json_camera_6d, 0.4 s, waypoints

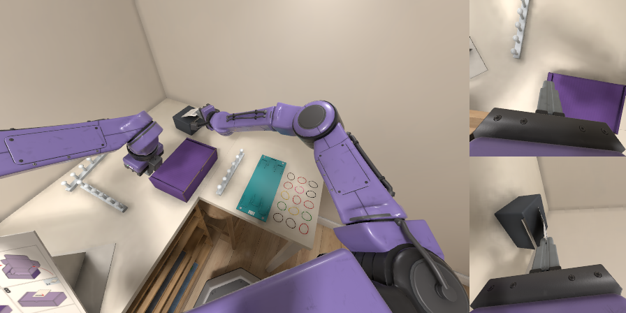R -160 -200 780, -58 -39 71, -26 -74 -62, 0. L -279 44 547, -34 48 81, 43 -69 59, 0. Base. Head -18 50. Camera 593, 0 -64 -77
{"right": {"position": [-0.160, -0.200, 0.780], "rotation": [-0.770, 0.547, -0.330, -0.261, -0.741, -0.619], "gripper": 0.000}, "left": {"position": [-0.279, 0.044, 0.547], "rotation": [-0.836, -0.548, -0.024, 0.433, -0.685, 0.586], "gripper": 0.000}, "base": [0.000, 0.000, 0.000], "head": [-0.314, 0.874]}

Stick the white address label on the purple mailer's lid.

{"right": {"position": [-0.148, -0.141, 0.698], "rotation": [-0.770, 0.546, -0.332, -0.259, -0.741, -0.619], "gripper": 0.000}, "left": {"position": [-0.280, 0.044, 0.546], "rotation": [-0.836, -0.549, -0.025, 0.433, -0.685, 0.585], "gripper": 0.000}, "base": [0.000, 0.000, -0.001], "head": [-0.315, 0.875]}
